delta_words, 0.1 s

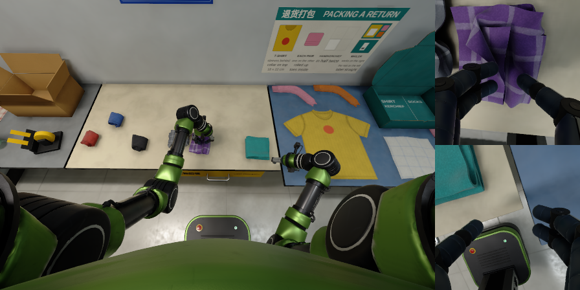R 310 774 305, 0 96 28, 96 7 -26, 55, tips 0 -36 145, 12 36 147, -12 36 147. L -79 821 455, -10 99 1, 99 10 -10, 20, tips 0 19 145, 12 -18 146, -12 -18 146. Base. Head 0 62. Camera 1665, 0 88 47, 100 0 0

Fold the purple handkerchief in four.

R right 0 close 1t500500500i500500500m500500500 L right 2 down 1 near 1 ccw 1 tipright 1 open 1t500500500i500500500m500501499 B500500500 E501500
